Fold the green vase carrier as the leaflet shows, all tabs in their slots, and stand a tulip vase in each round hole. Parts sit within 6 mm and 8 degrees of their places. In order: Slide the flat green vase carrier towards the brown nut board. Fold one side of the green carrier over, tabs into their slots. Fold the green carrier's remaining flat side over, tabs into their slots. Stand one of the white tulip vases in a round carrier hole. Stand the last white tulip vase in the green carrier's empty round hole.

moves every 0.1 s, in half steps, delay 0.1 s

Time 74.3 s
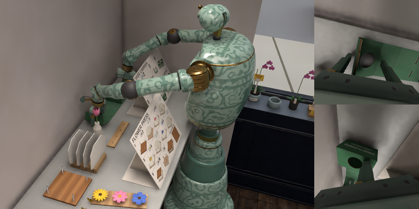C537 R455814705479594474595525516000e531732733 L422825643489599509533495594086e474737594

hold
L500502508500500500494
R502516496 L502502517501500499500
L506488521506500497500
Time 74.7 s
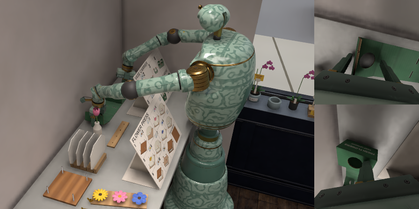C537 R455814705479594474595525516000e531732733 L422825644488599509533495594080e474737594

L508472523509500497500
L509462530513500496500
L509462536516500494500
L513466540522500491500
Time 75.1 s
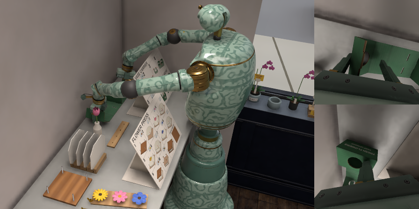C537 R455814705479594474595525516000e530732733 L423820648490598514533490594080e474735593

L513470540526500490500
L513472540530500488500
L511470539533500489500
L513464543532500490500
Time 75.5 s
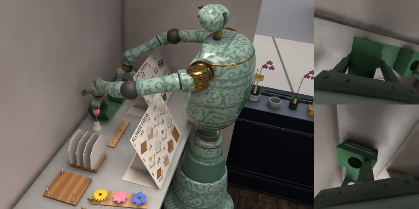C537 R455814705479594474595525516000e530732733 L426814656496595531532472590080e474735590

L515460549529500490500
L518462554520500492500e498492504
L518466554514500495500
L518470557510500496500
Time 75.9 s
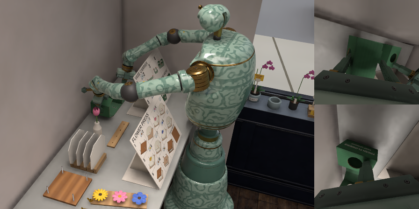C537 R455814705479594474595525516000e530732733 L429806665502587549529453583080e474735588

L518476554510500496500
L516484550510500496500
L514494544510500496494
L510504537
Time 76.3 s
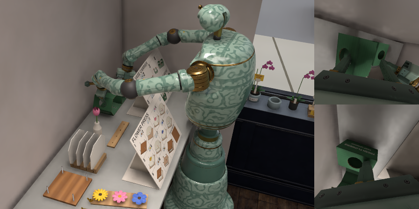C537 R455814705479594474595525516000e530732733 L433801676505583555529446579080e474735592

L509512530504500499482
L506522521
R502514496 L504530513499500501476
L503532509494500503500
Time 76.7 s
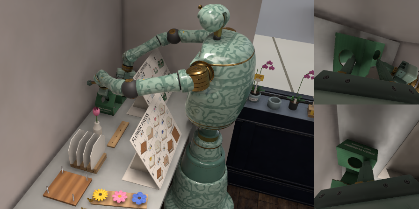C537 R455814705479594474595525516000e530732733 L435803683506581558528443577058e474737596

L503526506491500503500
L500518503
hold
hold
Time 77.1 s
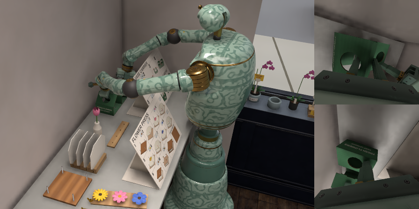C537 R455814705479594474595525516000e530732733 L436808684505584554529447580034e475739600

L499500499500500500490
L500500500500500500490
L500500500500500500490
L499500501500500500490
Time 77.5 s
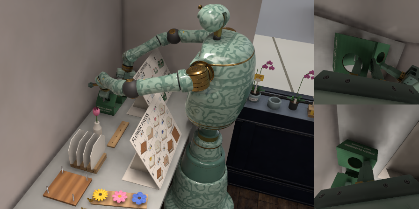C537 R455814705479594474595525516000e530732733 L436808684504584554529447580025e475739600

hold
hold
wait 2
L500498500500500500497
hold
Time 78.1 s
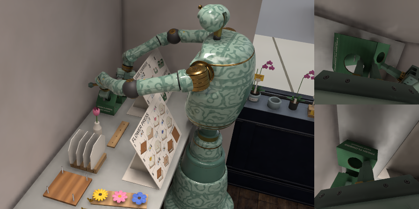C537 R455814705479594474595525516000e530732733 L436808684505584554529447580016e475739600

L500508503491500503500
L501522504477500508500
L501530507467500511500e502476558
L501532504463500513500
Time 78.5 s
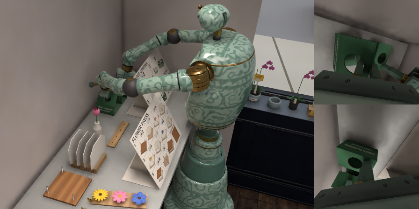C537 R455814705479594474595525516000e530732733 L436810685503587549530453583016e475738603

L501532501461500514500
R503516497 L499532499463500513500
L500534497463500513500
L499532496463502513500
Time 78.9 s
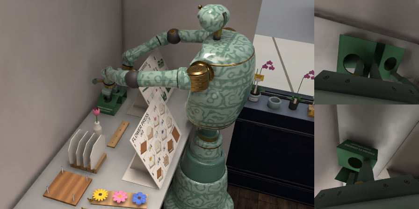C537 R455814705479594474595525516000e530732733 L436815685495596528532475591016e478735617

L500528497468502510500
L499524499
L499518499
hold
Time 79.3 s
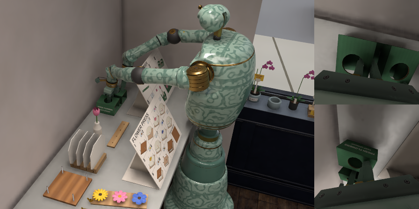C537 R455814705479594473595526516000e530732733 L436821685487599505534500594016e484739630

hold
hold
L499504496
L496504490
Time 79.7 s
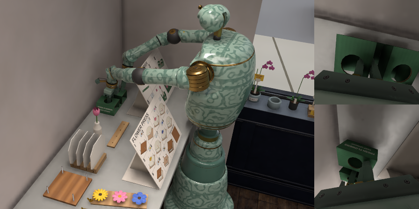C537 R455814705479594474595526516000e530732733 L436822685487599505534500594016e485740630

L494506484
L494506484
L493506487
L493506487
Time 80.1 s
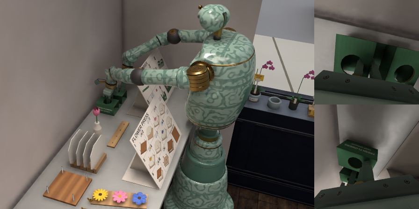C537 R455814705479594474595526516000e530732733 L435822683487599506534499594016e483739628

L493506487
hold
hold
L497506497
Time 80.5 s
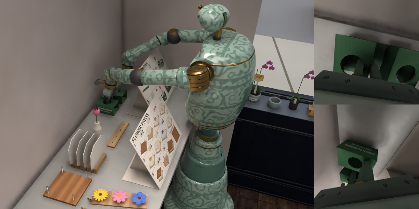C537 R455814705479594473595526516000e531732733 L435822682487599506534499594017e482739626

L499508499
L499510499
L499512499
hold
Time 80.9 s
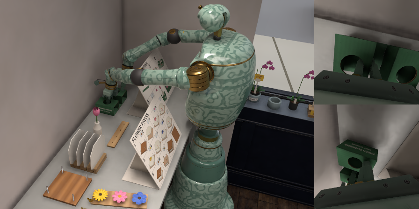C537 R455814705479594474595526516000e530732733 L435823682487599505534499594017e483740627

hold
R501506499 L499506499499500501524
R503494500 L499500499
R503476500 L501478501500500500500
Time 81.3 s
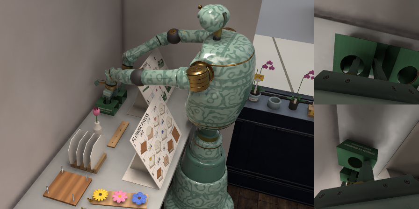C537 R455814704480594473595525516000e530732733 L435823682487599505534500594040e483740627

R503454500500500500523 L506456500
R506428503501498499500 L510440496
R508410512503494497540 L506434489500500500507
R513404520506488495540e505432520 L494434464
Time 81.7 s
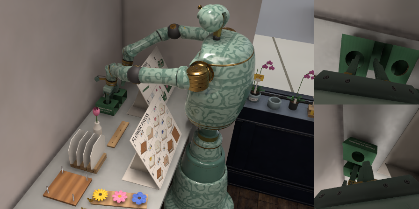C537 R455803705480595474596524517000e531726736 L436814682487599505534500594047e480734623

R517406528507484490540 L483442437500498500507
R523406533512480486540 L481452417501492510500e472440411
R525408539515476486540e508460509 L485462410502484520508e478436411
R529412549515474486500 L494466408502478526500
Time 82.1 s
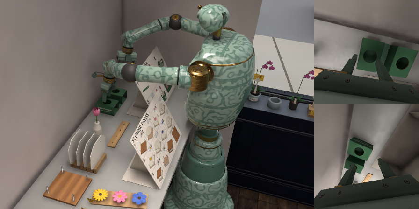C537 R459784711490597479594516530078e533713740 L433803669481598505530501595062e474723609

R532420555515476486500 L499470405502476526507
R528432551510482488500 L502474402502478526500e501476401
R524446541507486490500 L502478400502478526507e507488401
R519462529 L504482398502478526500e512502401
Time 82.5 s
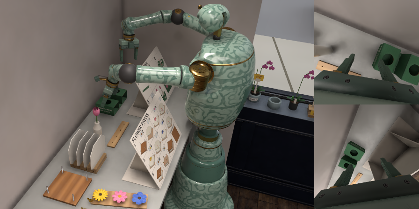C537 R464768722500599486590506544080e535705742 L432797649463593502514503599076e472712589

R512474522503496497500e508498512 L505484400502478526504e518510404
R507488513e505506509 L507488401502476526500e522516412
R504496504 L507494404502476528500e526526419
L506500407502478526500e528530427
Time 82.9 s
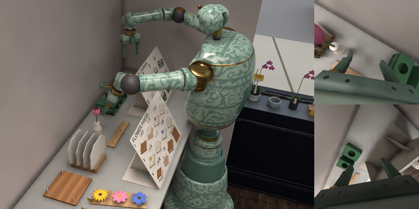C537 R466764725503599488588503547080e536703744 L434794628447585497497502600080e476714569

L506504412502480523500
L506514427499488514500
L504522442
L499524463e518522470
